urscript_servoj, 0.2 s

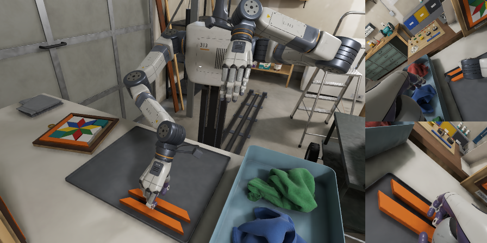R joints 69 9 -82 58 35 -66 69, 716 -38 27, 0 0 -100, 98 -18 0, 19, tips 17 23 107, 17 71 108, 6 44 74, -10 40 66, -22 39 60. L joints 101 38 -73 112 72 -98 70, 525 113 359, 0 0 -100, -100 0 0, 96, tips 15 12 123, 21 -106 124, 4 -106 125, -13 -107 122, -28 -104 102. Torso joints 686. Base. Camera 1144 156 608, -82 -24 -52, -29 96 3
servoj([1.2025, 0.1613, -1.4259, 1.0183, 0.6145, -1.1565, 1.2013]) # right
rq_move(205) # right
set_thumb([0.017, 0.023, 0.107]) # right
set_index([0.017, 0.071, 0.108]) # right
set_middle([0.006, 0.044, 0.074]) # right
set_ring([-0.010, 0.040, 0.066]) # right
set_little([-0.022, 0.039, 0.060]) # right
servoj([1.7713, 0.6654, -1.2739, 1.9607, 1.2535, -1.7084, 1.2212]) # left
rq_move(0) # left
set_thumb([0.015, 0.012, 0.123]) # left
set_index([0.021, -0.106, 0.124]) # left
set_middle([0.004, -0.106, 0.125]) # left
set_ring([-0.013, -0.107, 0.122]) # left
set_little([-0.028, -0.104, 0.102]) # left
set_torso([0.686])
set_base([0.000, 0.000, 0.0000])

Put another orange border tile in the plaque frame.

servoj([1.1844, 0.1560, -1.4296, 1.0039, 0.5998, -1.1384, 1.2072]) # right
rq_move(204) # right
set_index([0.017, 0.072, 0.108]) # right
set_little([-0.021, 0.039, 0.059]) # right
set_base([0.000, 0.000, -0.0001])
